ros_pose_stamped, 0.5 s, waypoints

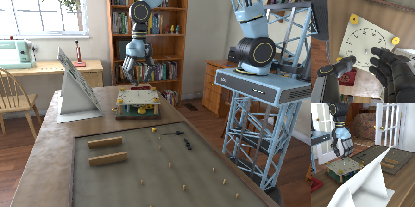R 579 -158 156, 1 0 -100, 100 1 1, 37, tips 0 -31 176, 30 28 178, 0 29 178, -30 29 178. Base. Camera 912 663 396, -42 -83 -38, -89 45 2
pose: {position: {x: 0.5792, y: -0.1577, z: 0.1557}, orientation: {x: 0.705, y: 0.709, z: 0.002, w: 0.003}}
gripper: {position: 0.0366}
thumb: {thumb_x: 0.0000, thumb_y: -0.0311, thumb_z: 0.1760}
index: {index_x: 0.0303, index_y: 0.0285, index_z: 0.1782}
middle: {middle_x: 0.0000, middle_y: 0.0288, middle_z: 0.1776}
ring: {ring_x: -0.0303, ring_y: 0.0288, ring_z: 0.1779}
base: {forward: 0.0000, left: 0.0000, turn_left: 0.000}

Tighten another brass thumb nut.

pose: {position: {x: 0.5435, y: -0.1734, z: 0.1557}, orientation: {x: 0.350, y: 0.937, z: -0.002, w: 0.001}}
thumb: {thumb_x: 0.0000, thumb_y: -0.0308, thumb_z: 0.1760}
index: {index_x: 0.0303, index_y: 0.0288, index_z: 0.1783}
middle: {middle_x: 0.0000, middle_y: 0.0290, middle_z: 0.1776}
ring: {ring_x: -0.0303, ring_y: 0.0276, ring_z: 0.1782}
base: {forward: 0.0001, left: 0.0000, turn_left: 0.000}
